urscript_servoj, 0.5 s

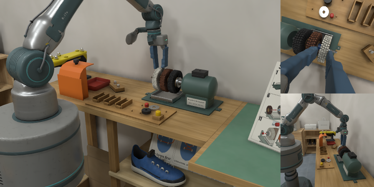R joints 5 37 88 -7 54 -7, 638 -80 149, 0 -10 -99, -10 99 -10, 29. Torso joints 161. Base. Camera -480 -954 569, 70 62 -37, 65 -76 -3
servoj([0.0902, 0.6441, 1.5349, -0.1224, 0.9498, -0.1240])
rq_move(172)
set_torso([0.161])
set_base([0.000, 0.000, 0.0000])

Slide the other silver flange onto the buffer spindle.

servoj([0.1611, 0.4997, 1.7604, 0.0132, 0.7809, -0.4094])
rq_move(87)
set_base([0.000, 0.000, 0.0003])
